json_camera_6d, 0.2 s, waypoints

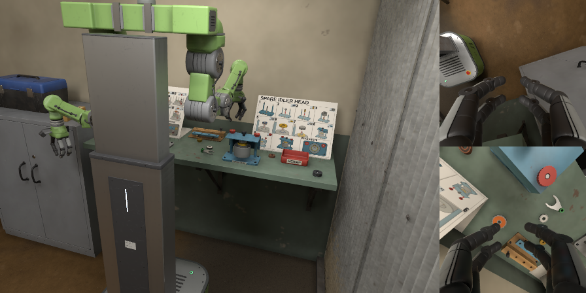R 73 -154 1606, -8 90 43, -88 14 -45, 40, tips 19 -28 146, 18 28 146, -18 28 146, -18 -29 146. L -792 34 1531, -4 93 38, -80 -25 54, 24, tips 19 20 146, 18 -20 147, -18 -20 147, -18 19 147. Base. Camera 626, 4 -93 -37
{"right": {"position": [0.073, -0.154, 1.606], "rotation": [0.461, 0.418, -0.782, -0.884, 0.135, -0.448], "gripper": 0.040, "thumb": [0.019, -0.028, 0.146], "index": [0.018, 0.028, 0.146], "middle": [-0.018, 0.028, 0.146], "ring": [-0.018, -0.029, 0.146]}, "left": {"position": [-0.792, 0.034, 1.531], "rotation": [-0.594, 0.280, -0.754, -0.803, -0.254, 0.539], "gripper": 0.024, "thumb": [0.019, 0.020, 0.146], "index": [0.018, -0.020, 0.147], "middle": [-0.018, -0.020, 0.147], "ring": [-0.018, 0.019, 0.147]}, "base": [0.000, 0.000, 0.000]}

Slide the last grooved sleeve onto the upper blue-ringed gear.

{"right": {"position": [0.123, -0.147, 1.593], "rotation": [0.492, 0.405, -0.770, -0.867, 0.151, -0.475], "gripper": 0.040, "thumb": [0.019, -0.028, 0.146], "index": [0.018, 0.028, 0.146], "middle": [-0.018, 0.028, 0.146], "ring": [-0.018, -0.029, 0.146]}, "left": {"position": [-0.792, 0.034, 1.531], "rotation": [-0.594, 0.279, -0.754, -0.803, -0.255, 0.538], "gripper": 0.023, "thumb": [0.018, 0.020, 0.147], "index": [0.018, -0.020, 0.146], "middle": [-0.018, -0.020, 0.147], "ring": [-0.018, 0.020, 0.147]}, "base": [0.000, 0.000, 0.000]}
